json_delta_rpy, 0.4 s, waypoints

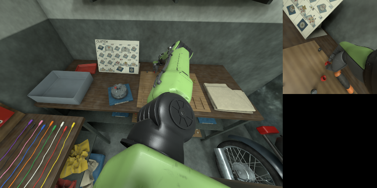R 258 -797 64, 1 -2 -100, 68 -73 2, 4, tips 15 33 125, 15 60 126, 6 44 67, -10 41 59. Base. Head -66 52. Camera 79 -69 648, 25 -56 -79, -91 -41 0

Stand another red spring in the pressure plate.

{"arm": {"position": {"x": 50.7, "y": 54.8, "z": 1.0}, "rotation": {"roll": 0.9, "pitch": -0.2, "yaw": 23.4}, "grip": 0.00, "thumb": {"thumb_x": 2.0, "thumb_y": 9.0, "thumb_z": -2.0}, "index": {"index_x": 1.3, "index_y": -8.7, "index_z": -2.0}, "middle": {"middle_x": -0.1, "middle_y": -0.1, "middle_z": -0.2}, "ring": {"ring_x": 0.0, "ring_y": 0.0, "ring_z": -0.1}}, "base": {"forward": -0.1, "left": 0.0, "turn_left": 0.0}}
